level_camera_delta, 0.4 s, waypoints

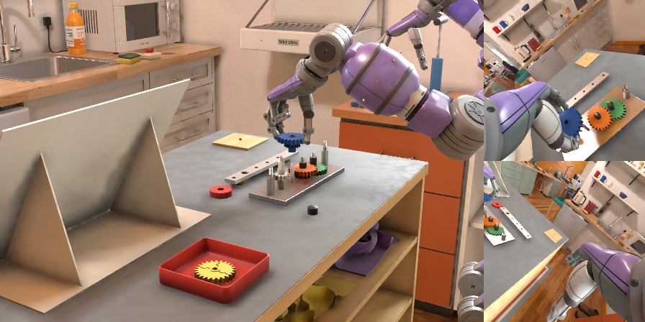R 396 274 1624, 0 100 0, -95 0 32, 96, tips 15 -12 123, 21 106 124, 4 106 125, -13 107 122. L 98 363 1294, 0 100 -1, 73 0 -68, 57, tips 16 -6 124, 24 -78 125, 6 -77 125, -10 -43 56. Base. Camera 489, 0 31 95, 100 1 0

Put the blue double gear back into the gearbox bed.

R500500500 L503524513501502500486t501485499i499507499m500509498r500500500
